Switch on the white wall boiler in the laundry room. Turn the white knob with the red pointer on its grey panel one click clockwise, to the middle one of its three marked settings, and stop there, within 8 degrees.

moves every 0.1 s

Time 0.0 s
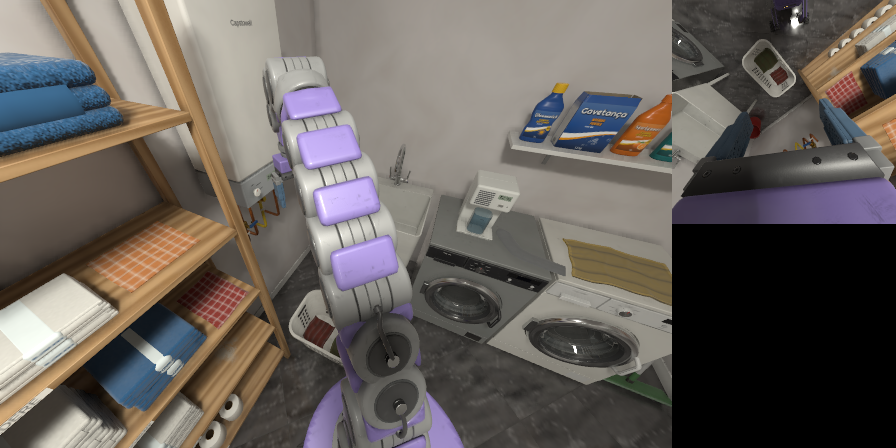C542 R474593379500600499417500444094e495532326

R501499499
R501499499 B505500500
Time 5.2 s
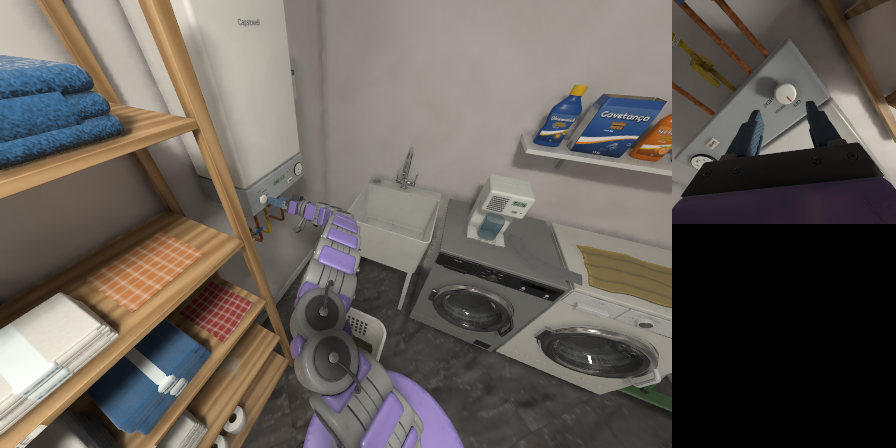C542 R435637442409500542464448423060e504610363

hold
R494499500
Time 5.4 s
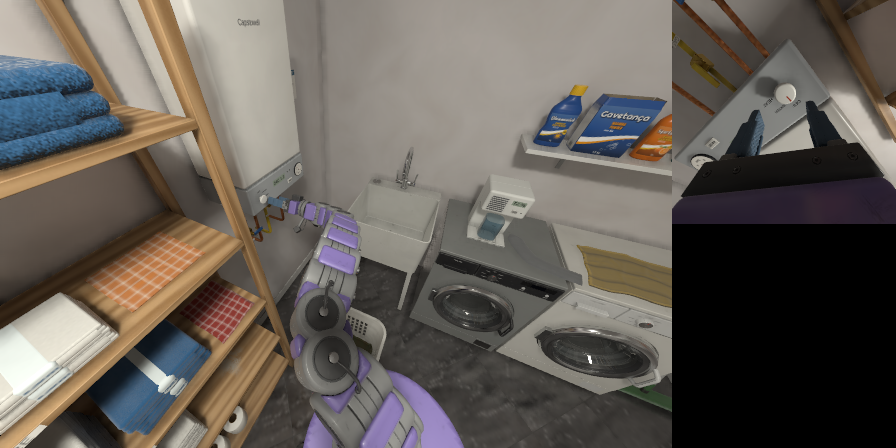C542 R435637442409500542464448423060e504610363

R487500502
R479502503
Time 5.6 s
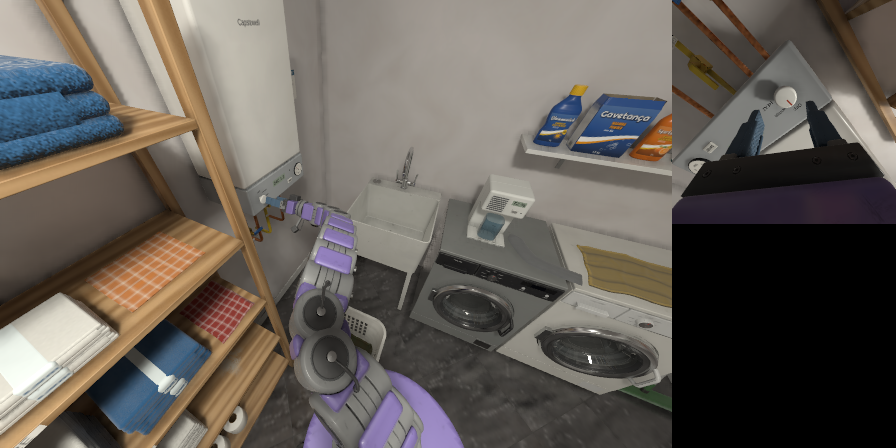C542 R431638443409500542464448423060e501611364

R474503503
R475502504
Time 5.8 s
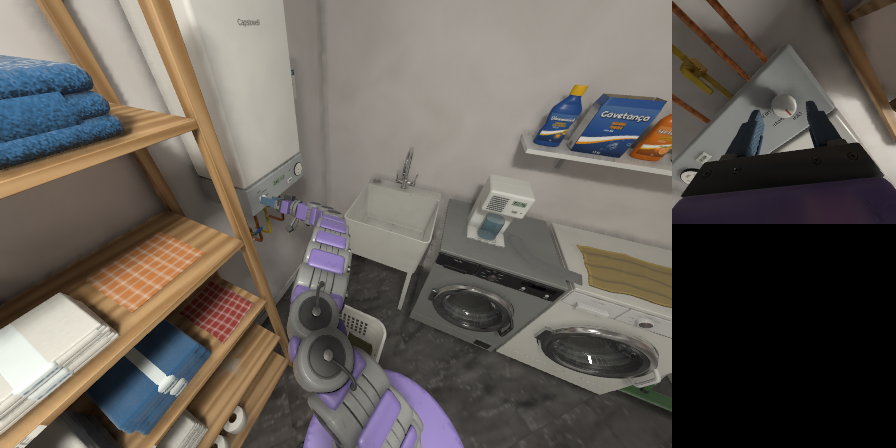C542 R425639444409500542464448422060e496613364

R480501505
R486499504
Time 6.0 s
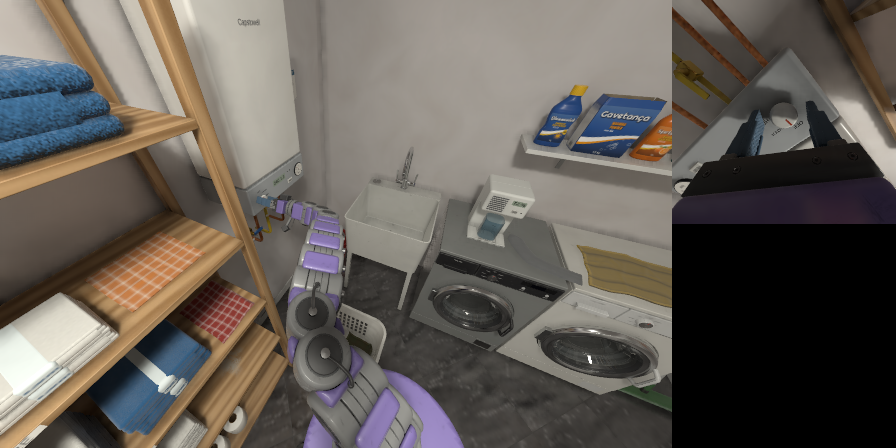C542 R421639445409500542465448422060e493614365

R493498502
R498497500
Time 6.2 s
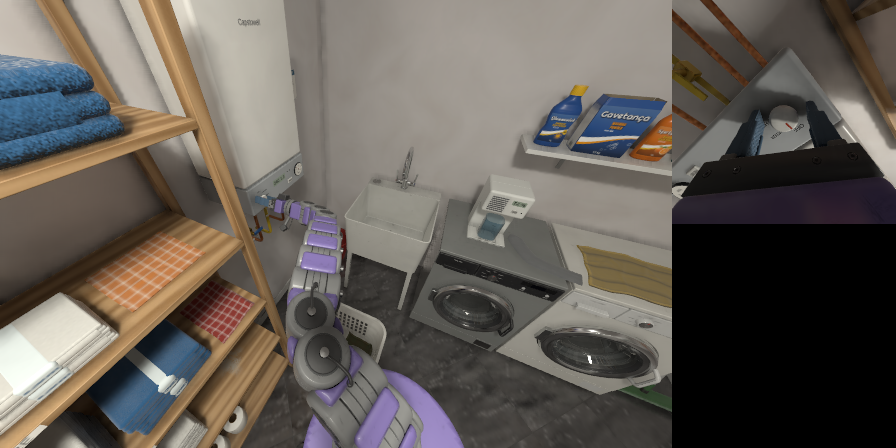C542 R420639446409500542464448423060e491615366

hold
R500498499500500500465
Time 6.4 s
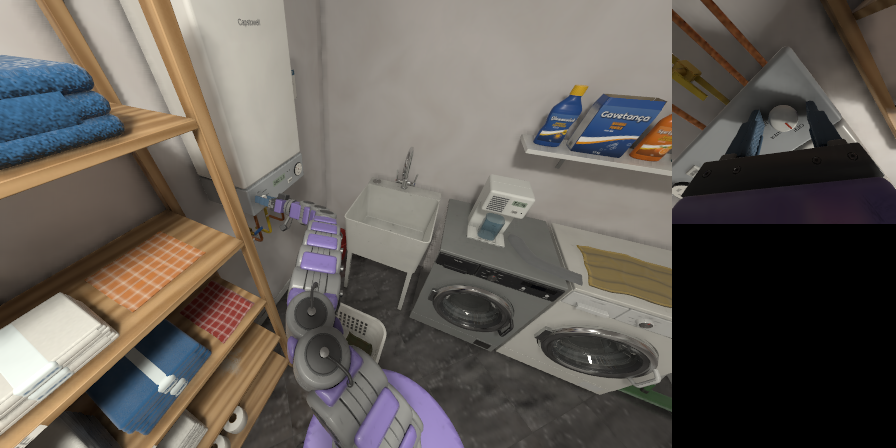C542 R420639446409500542464448423060e491615366

hold
hold
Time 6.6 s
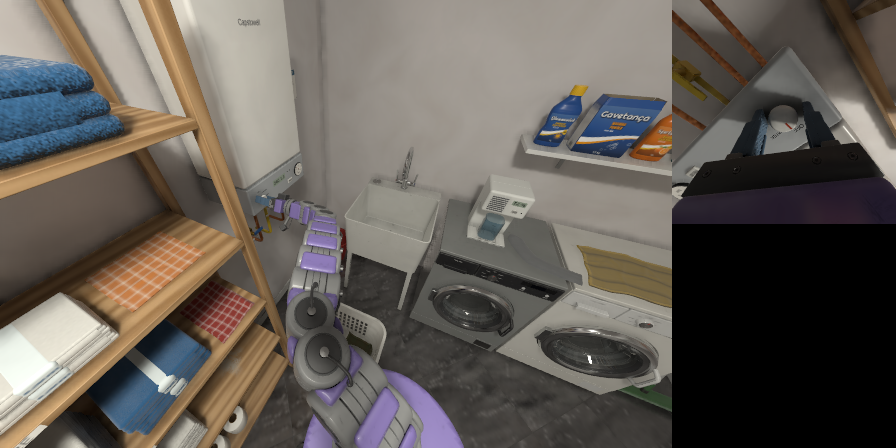C542 R420639446409500542464448423047e491615366

hold
hold
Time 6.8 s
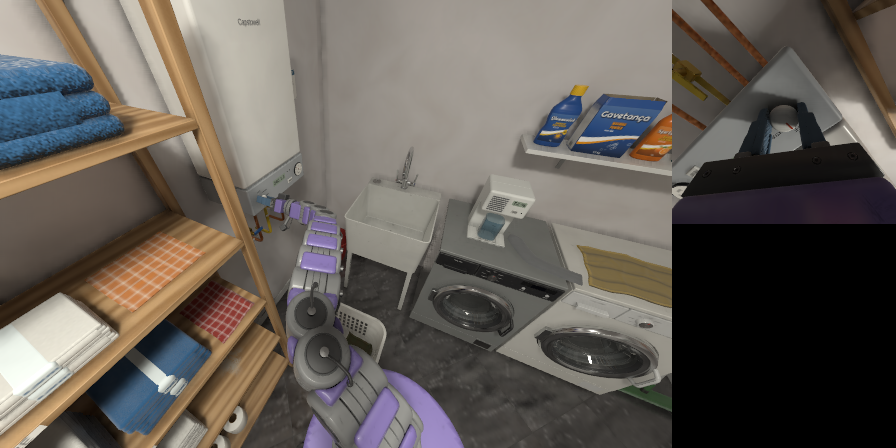C542 R420639446409500542464448423037e491615366

hold
hold
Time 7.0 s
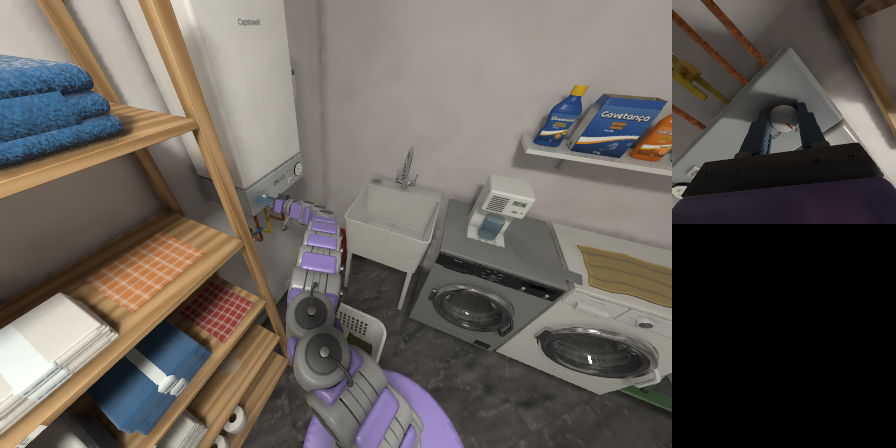C542 R420639446409500542464448423037e491615366

hold
R501498498494500503500
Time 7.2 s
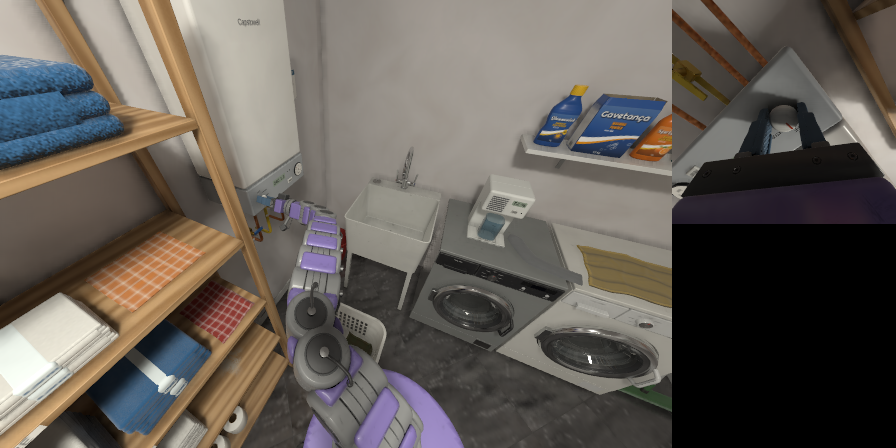C542 R420639446409500542465447423037e491615366

R501498498486500507500
R501498498478500510500
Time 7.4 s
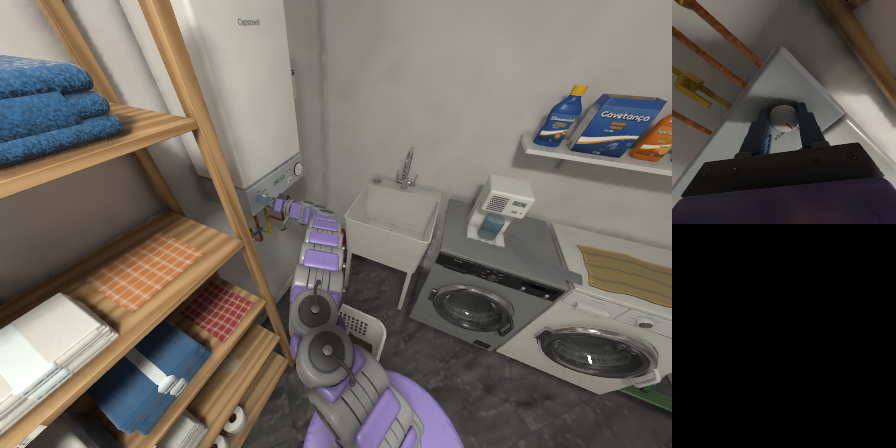C542 R420639446409500542467439428037e492614367

R501498498473500512500
R501498498470500514500
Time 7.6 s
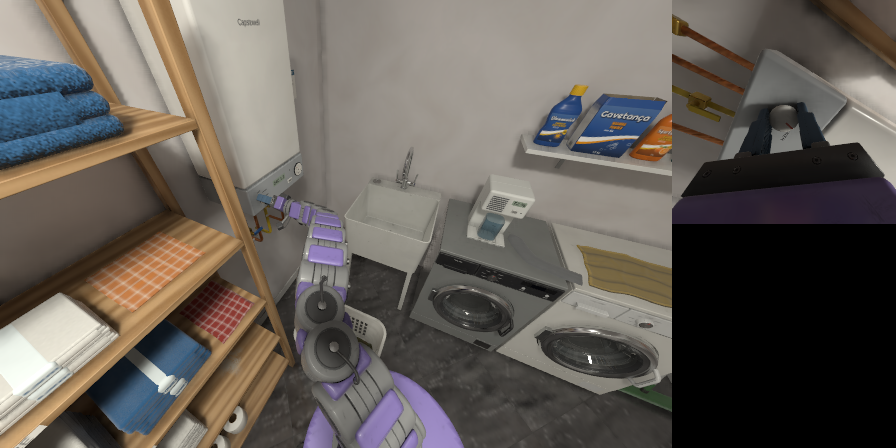C542 R420639446409500542476419446037e493612368

R500498498470500514500
R500498498475500511500
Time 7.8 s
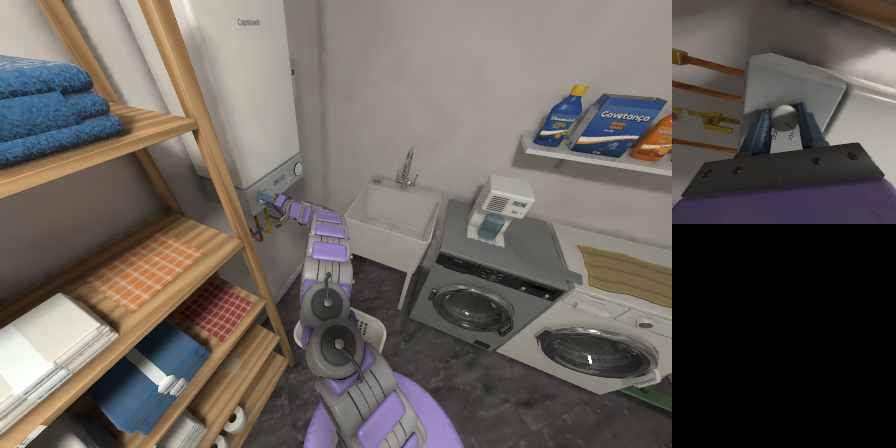C542 R420639446409499542485407466037e494611369

R500498498481500508500
R500498498489500504500
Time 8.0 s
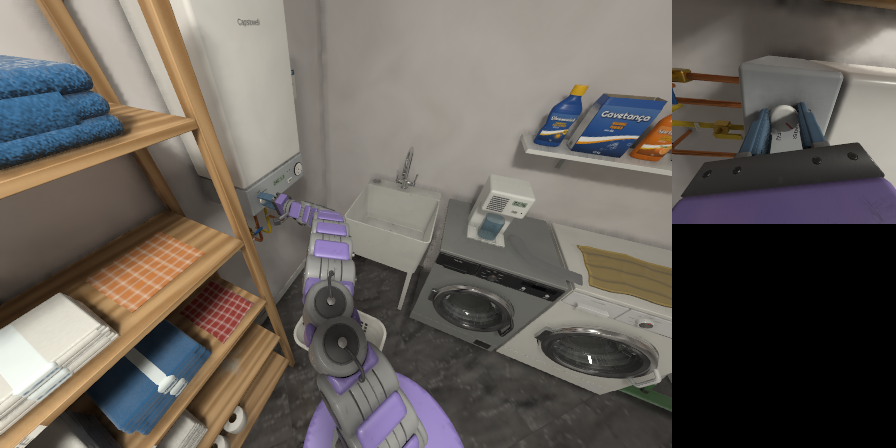C542 R420639446409499542490403477037e495610370

R500498498496500501500
hold
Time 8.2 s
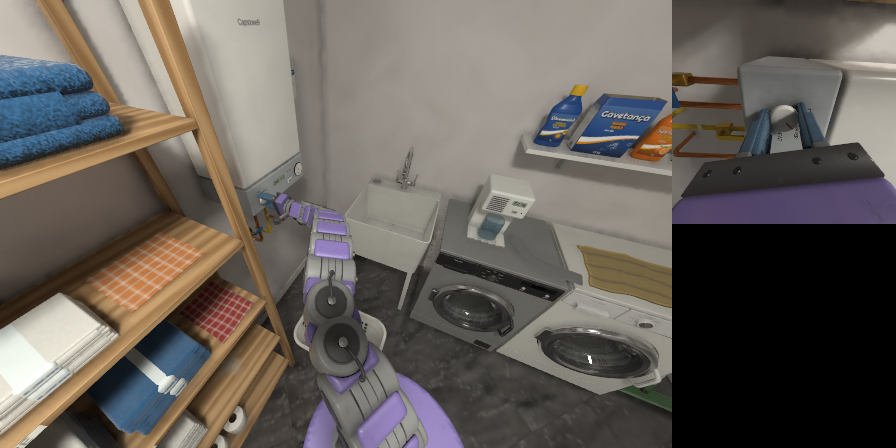C542 R420639446409499542491403479037e495610370

hold
R500498498500500499523
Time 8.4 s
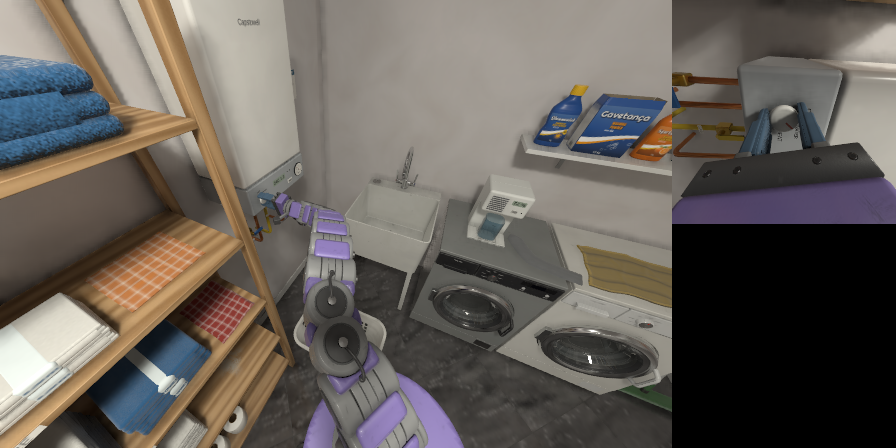C542 R420639446409500542491403479037e495610370

hold
hold
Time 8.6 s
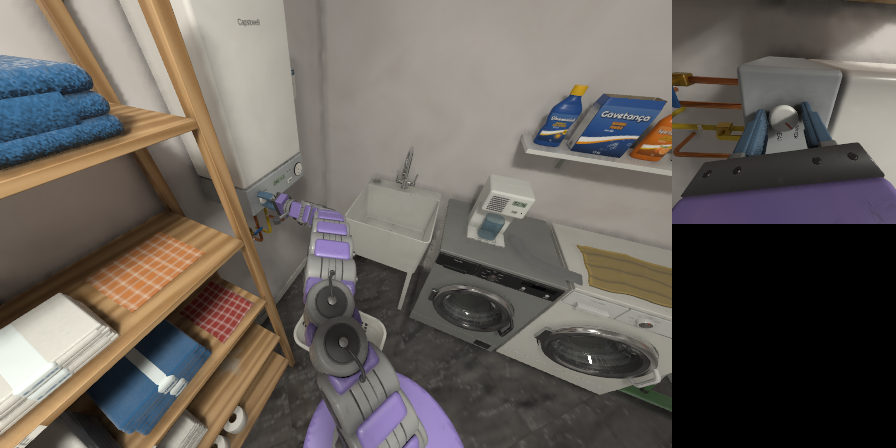C542 R420639446409500542490403479047e495609370

hold
R500499498500500500500
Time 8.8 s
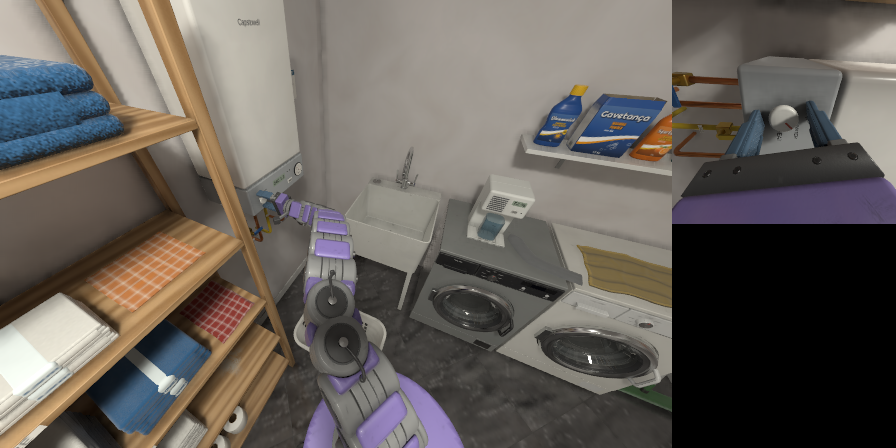C542 R420639446409500542490403479060e495609370

hold
R503498497
